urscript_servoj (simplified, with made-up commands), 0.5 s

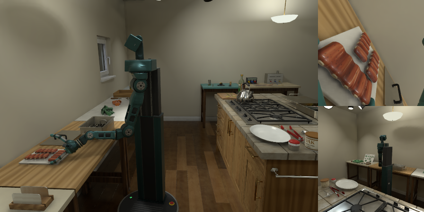R joints 54 12 87 20 -38 51, 398 -504 70, 19 -97 -17, -83 -25 50, 148, tips 0 -102 141, 88 51 141, -88 51 141. Torso joints 692. Base. Camera 1511 522 685, -94 -25 -24, -25 97 -3
servoj([0.9441, 0.2069, 1.5182, 0.3433, -0.6645, 0.8830])
rq_move(0)
set_thumb([0.000, -0.102, 0.141])
set_index([0.088, 0.051, 0.141])
set_middle([-0.088, 0.051, 0.141])
set_torso([0.692])
set_base([0.000, 0.000, 0.0000])

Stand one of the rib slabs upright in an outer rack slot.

servoj([0.9443, 0.2066, 1.5199, 0.3439, -0.6652, 0.8834])
rq_move(42)
set_thumb([0.000, -0.066, 0.158])
set_index([0.055, 0.032, 0.155])
set_middle([-0.066, 0.038, 0.153])
set_base([0.000, 0.000, 0.0001])
